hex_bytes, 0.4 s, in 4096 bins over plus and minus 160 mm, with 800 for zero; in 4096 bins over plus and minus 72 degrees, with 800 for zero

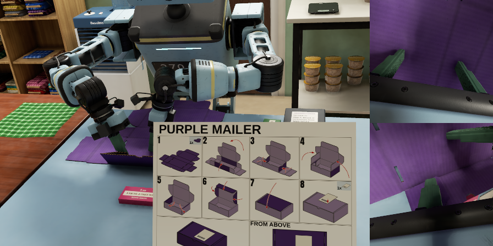R -252 659 1085, 33 92 -21, 91 -36 -18, 0. L -159 678 1189, -25 97 6, 23 0 97, 101. Base. Camera 695, -5 47 88, 99 10 0

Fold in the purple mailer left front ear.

A1979D6277C288883DFFF800800800800800800144800800800
